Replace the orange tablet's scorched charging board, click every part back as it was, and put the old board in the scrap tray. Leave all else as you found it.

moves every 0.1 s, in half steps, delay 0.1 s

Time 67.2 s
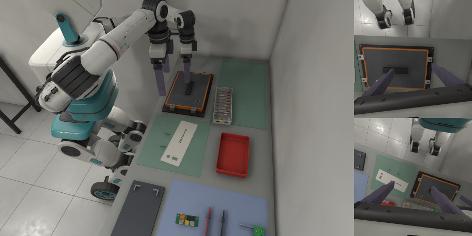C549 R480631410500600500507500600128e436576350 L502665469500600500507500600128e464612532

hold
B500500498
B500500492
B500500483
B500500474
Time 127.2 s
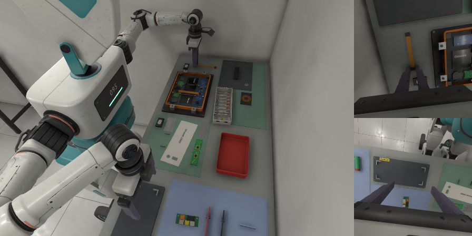C549 R466657312501600500525500597128e408597264 L514680506500600500475500403020e443623530

L493452481
L486454465
L475460441
L465470421
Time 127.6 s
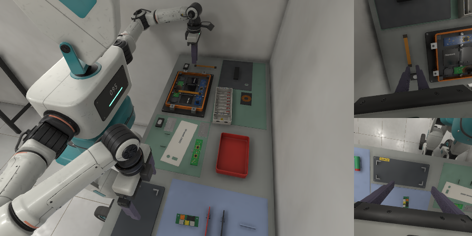C549 R466657312501600500525500597128e408597265 L512671502500600500475500403020e444622529

L463484413
L463494413
L461498413
L460500411
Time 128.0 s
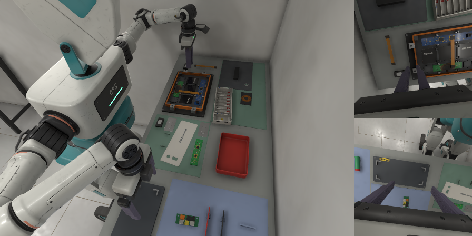C549 R466657312501600500525500597128e408597265 L503666482501600501475501403023e449621528

L462502411
L463504413
L461504413
L461508415e559486473
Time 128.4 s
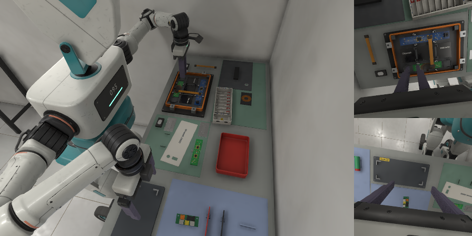C549 R466657312501600500525500597128e408597265 L496666465501600501475501403023e457620526

L470522432e545486477
L481536454
L492538477
L498530492
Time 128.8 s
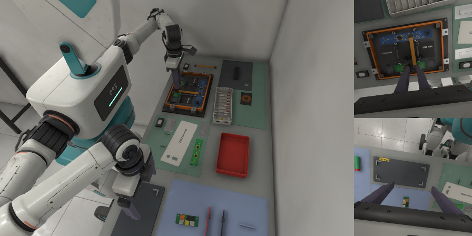C549 R466657312501600500525500597128e408597264 L489671450501600501475501403023e468618521

L500522500
L500516500
L500508500
hold
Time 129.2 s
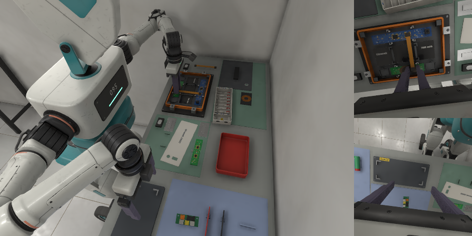C549 R466657312501600500525500597128e408597264 L489676449500600500475500403023e468619521

hold
L500500500500500500477
hold
hold
hold
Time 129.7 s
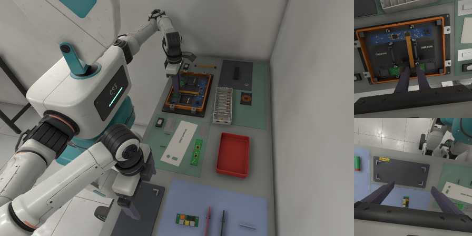C549 R466657312501600500525500597128e408597265 L489677449500600500475500403015e468619521

L500498500
L500490500
L500480500
L500472500
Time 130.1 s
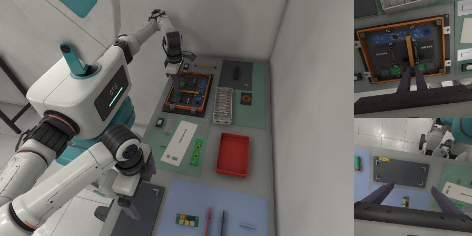C549 R466657312501600500525500597128e408597265 L489675449500600500475500403015e468619521

L503472503
L509468518
L516468535
L528478561
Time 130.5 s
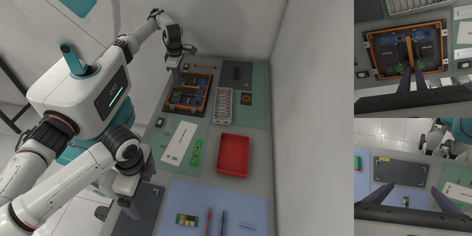C549 R466657312501600500525499597128e408597264 L490669452500600500475500403015e467618521

L537490581
L542498588
L543500587
L543500587
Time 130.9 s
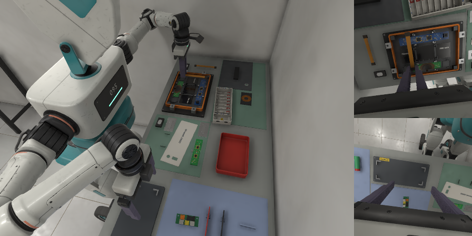C549 R466657312501600500525499597128e408597264 L498666469500600499475499403015e456620526

L542504590
L542520590
L540536584
L533542565e485506506
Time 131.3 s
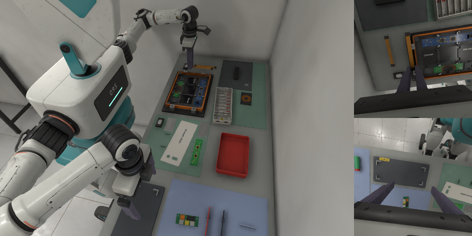C549 R466657312501600500525499597128e408597264 L507669489499600499475499403015e448622529

L523544545e491508505
L513536523
L504526507
L500518500
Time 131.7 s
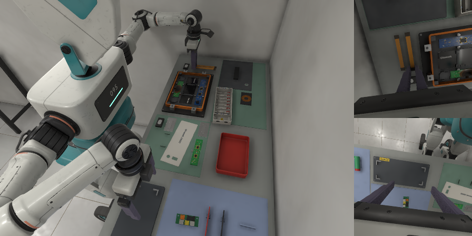C549 R466657312501600500525500597128e408597265 L512678497500600500475500403015e445623529

L499512498
L499506498
L500502500500500500510
L500500500500500500505
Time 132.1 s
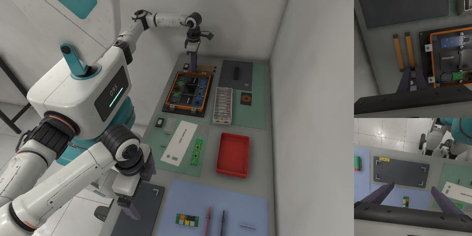C549 R466657312501600500525500597128e408597265 L512680497500600500475500403015e444623529

hold
hold
hold
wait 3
L500482500
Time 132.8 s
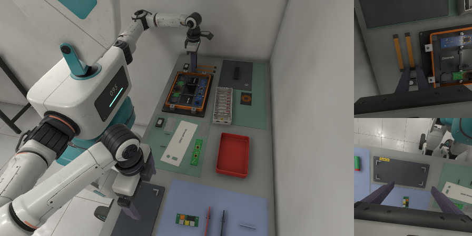C549 R466657312501600500525500597128e408597265 L512680497500600500475500403020e444623529

L500462500500502500509
L499452496500516500500
L498452492500530500500
L494464485500536500500
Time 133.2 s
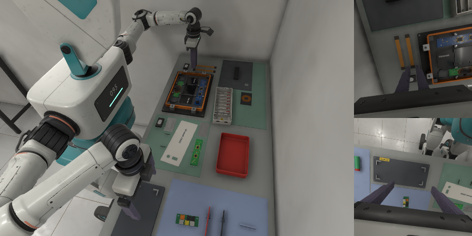C549 R466657312501600500525500597128e408597265 L511673497500600500470500405020e445622529

L490476478501536502500
L486486471501536502500
L481494464500538500500
L479498454500538500500
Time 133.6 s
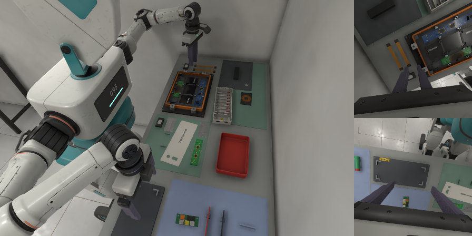C549 R466657312501600500525500597128e408597265 L509667492500600500445500416029e448622529

L477498446500536500500
L473498443498536501500
L471498442498536501500
L471500442500536500500
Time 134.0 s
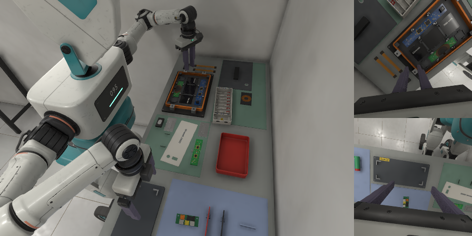C549 R466657312501600500525500597128e408597265 L504666481500600500423500436029e450622528

L472500439501536502500
L473500441499536502500
L471502442498536501500e528492490
L472502444498536501500e531488485
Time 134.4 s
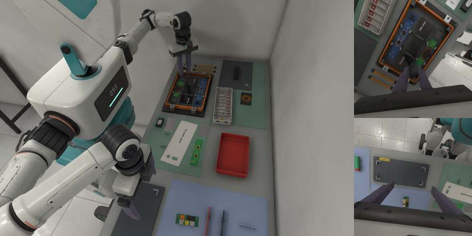C549 R466657312501600500525500597128e408597265 L498666468500600501408500460029e456621526

L474502445498538501500e535488484
Re501498502 L478502452498538501500e533490484
L480504460500536500500e531490483
L484506467500536500500
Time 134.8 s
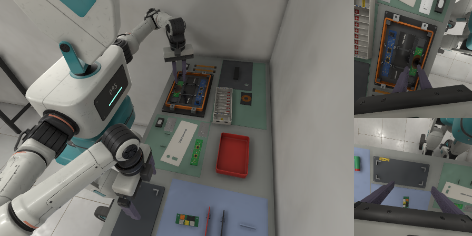C549 R466657312501600500525500597128e408596265 L492667456500600500401500488029e464619523

L489510474498536501500
L493524483498536501500
L495536491500534500500
L497526497500520500500
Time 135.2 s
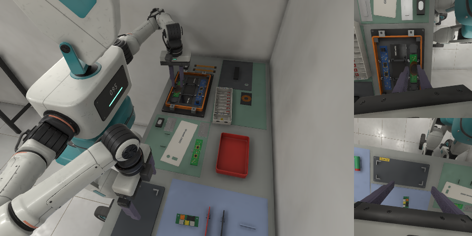C549 R466657312501600500525500597128e408597265 L489670450500600500401500516029e468618521

L500508500500506500500
hold
hold
L500508500
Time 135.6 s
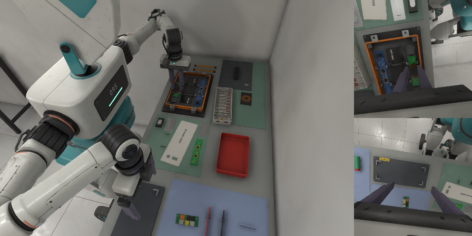C549 R466657312501600500525500597128e408597265 L489673450500600500403500525029e468619521

L500514500499500498500
L498514501
L496510501499500498500
L498510501
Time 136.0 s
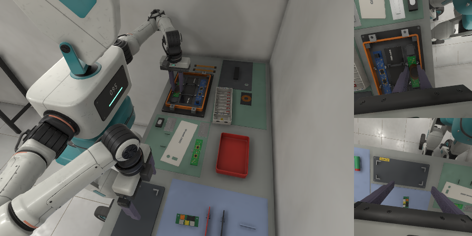C549 R466657312501600500525500597128e408597265 L489676450501600500403501525029e467619521

L500510500
L500508500501500502500
L502506499499500504500
hold
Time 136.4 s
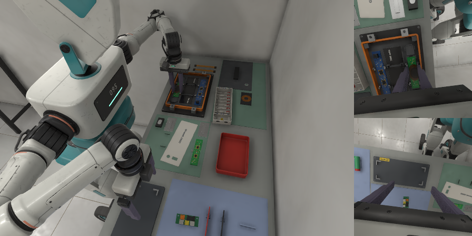C549 R466657312501600500525499597128e408597265 L489677450501600500403501525029e467620521

L500506500
hold
hold
L500500500500500500471
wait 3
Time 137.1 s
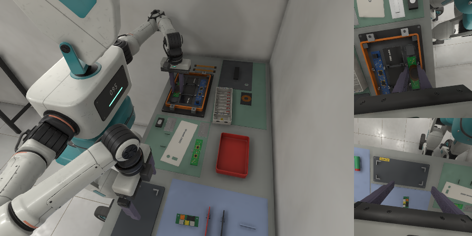C549 R466657312501600500525500597128e408597265 L489678450500600500403500525028e467620521

hold
hold
L500496500
L500486500
L500476500
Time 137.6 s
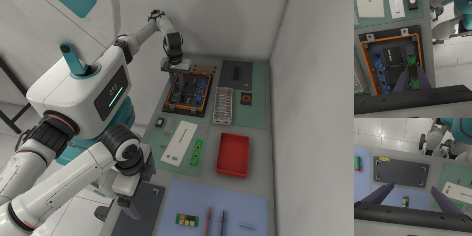C549 R466657312501600500525500597128e408597265 L489677450500600500403500525027e467620521

L500472500
L505466488
L515458471
L527462447
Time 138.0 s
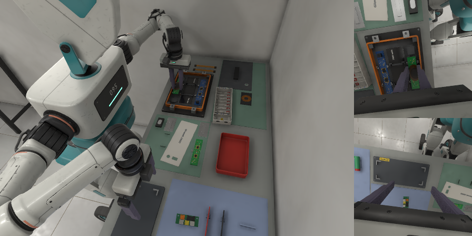C549 R466657312501600500525500597128e408597265 L489671449500600500403500525027e469618520

L539476425e581470433
L549486409e585472418
L552490404
L550494405
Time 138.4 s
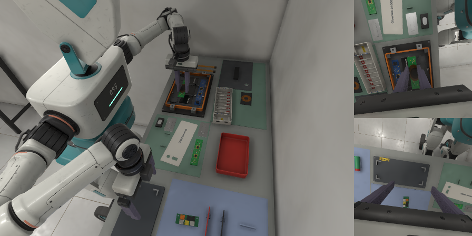C549 R466657312501600500525500597128e408597265 L497665433499600500403499525027e486613506

L550496405
L552498404
L550500405
L550502405
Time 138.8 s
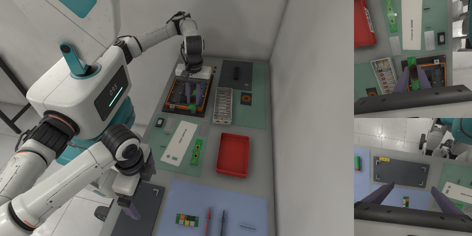C549 R466657312501600500525500597128e408597265 L508664412499600501403499525027e500610485

L552502404
L552502404
L552504404
L552506406
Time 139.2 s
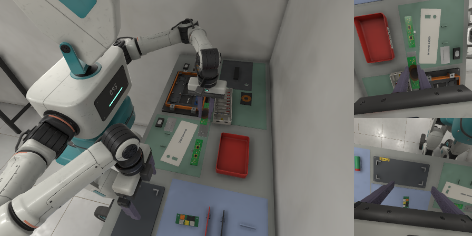C549 R466657312501600500525500597128e408597265 L519664391499600501403499525027e506609463

L552508406
L552508406
L553508408
L546514419
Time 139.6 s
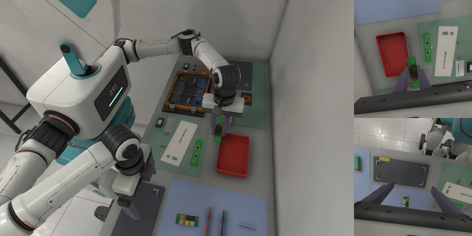C549 R466657312501600500525500597128e408597265 L530665370499600500403499525027e505609439

L535524440
L525526464
L514514484
hold
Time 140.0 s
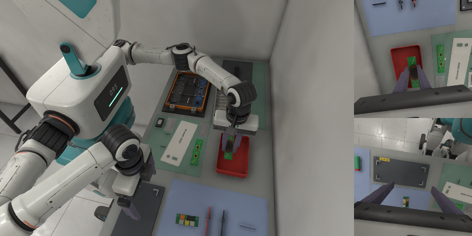C549 R466657312501600500525500597128e408597265 L537669356499600500403499525027e499611420

hold
L501520502
L500538500
L500542500
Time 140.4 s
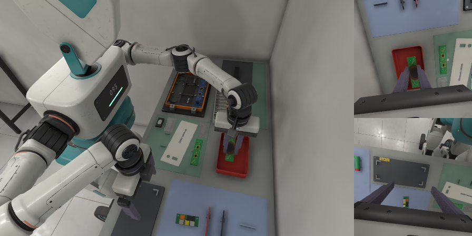C549 R466657312501600500525500597128e408597265 L538671355500600500403500525027e499612420

L501534502
L501526502
L500516500
hold
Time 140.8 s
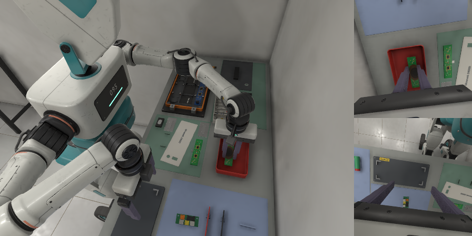C549 R466657312501600500525500597128e408597265 L538678356500600500403500525027e500616420

hold
L499506498
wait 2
L500502500
L500498500498500501510
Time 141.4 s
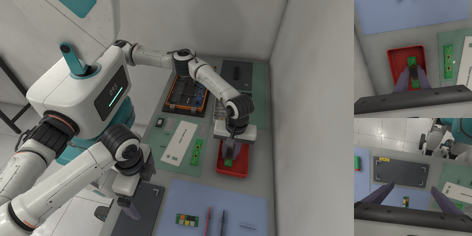C549 R466657312501600500525500597128e408597265 L538679356500600501403500525027e500616420

L500498500498500501504
hold
hold
hold
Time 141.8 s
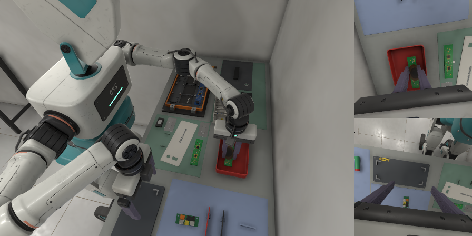C549 R466657312501600500525500597128e408597265 L538679356500600500403500525030e500616421

hold
hold
hold
L500498500
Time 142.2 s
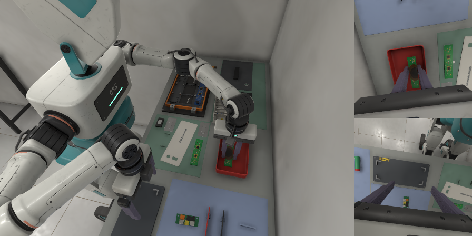C549 R466657312501600500525500597128e408597265 L538679356500600500403500525031e500616421

L500488500
L500476500
L499466498
L498462499500500500505
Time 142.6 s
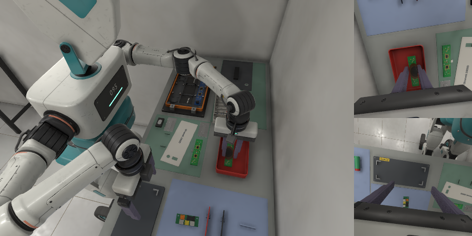C549 R466657312501600500525500597128e408597265 L538675356500600500403500525031e500615421

L482462501
L461466503
L435478504
L414492506
